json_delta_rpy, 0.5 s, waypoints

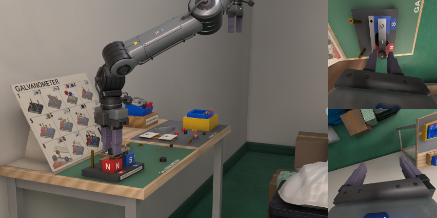R 392 -525 427, 0 0 -100, 0 100 0, 94. L 309 648 91, 0 0 -100, -99 17 0, 30. Base. Camera -483 1720 452, 49 -85 -18, -87 -50 1

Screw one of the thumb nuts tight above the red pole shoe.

{"left": {"position": {"x": 0.0, "y": 0.1, "z": -0.2}, "rotation": {"roll": 0.0, "pitch": 0.0, "yaw": 10.8}, "grip": 0.02}, "base": {"forward": 0.1, "left": 0.1, "turn_left": 0.0}}
